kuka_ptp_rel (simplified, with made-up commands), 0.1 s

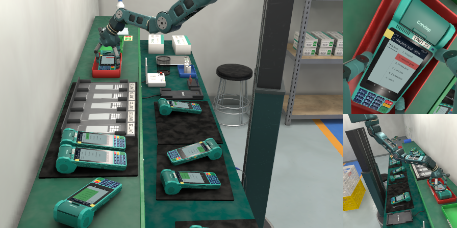R joints 30 44 49 24 -57 124, 618 -291 226, 6 -21 -98, -97 -26 -1, 113, tips 0 -59 156, 61 35 152, -56 32 152. Torso joints 813. Base. Camera 22 1591 906, 14 -89 -44, -99 -16 3

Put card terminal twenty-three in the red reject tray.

PTP_REL {A1 0.12, A2 0.03, A3 -0.30, A4 0.15, A5 0.19, A6 -0.25}
GRIP(97.9)
